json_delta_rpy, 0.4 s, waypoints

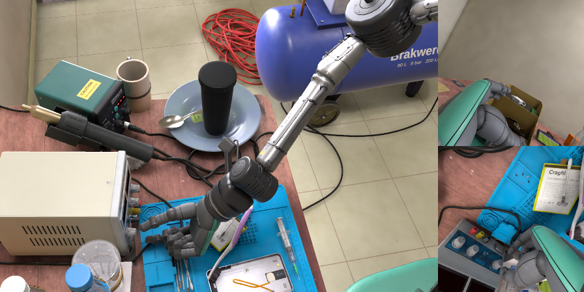R 481 -564 61, 80 -58 -14, -4 18 -98, 13, tips 15 27 125, 15 66 125, 6 43 74, -10 40 66, -22 39 59. L 502 22 209, 42 -89 -19, -86 -32 -41, 96, tips 15 12 123, 21 -106 124, 4 -106 125, -13 -107 122, -28 -104 102. Camera 700 -223 855, -45 -39 -80, -68 73 3

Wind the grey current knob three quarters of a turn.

{"right": {"position": {"x": 0.0, "y": -1.7, "z": -0.3}, "rotation": {"roll": -29.7, "pitch": 30.6, "yaw": -2.4}, "thumb": {"thumb_x": -0.2, "thumb_y": -0.3, "thumb_z": 0.2}, "index": {"index_x": 0.0, "index_y": 0.5, "index_z": 0.0}, "middle": {"middle_x": -0.4, "middle_y": 0.3, "middle_z": -0.2}, "ring": {"ring_x": -0.1, "ring_y": -0.1, "ring_z": -0.7}, "little": {"little_x": 0.2, "little_y": 0.8, "little_z": -0.2}}, "left": {"position": {"x": 0.0, "y": 0.1, "z": -0.1}}}
